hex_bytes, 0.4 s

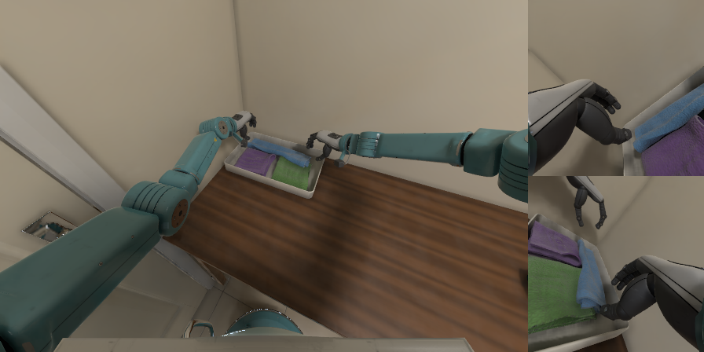R 196 456 526, -22 93 30, -46 -37 81, 43, tips 15 18 125, 21 76 125, 4 76 125. L -56 423 619, 23 87 45, -33 50 -80, 43, tips 15 -18 125, 21 -76 125, 4 -76 125. Base. Head 0 49. Camera 1354, 0 75 66, 100 0 0

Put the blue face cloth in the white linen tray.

8057FB7DE8487F586D8C78008008008008008008008008008008008008008008008BF800800800800800800800800800800800800800800
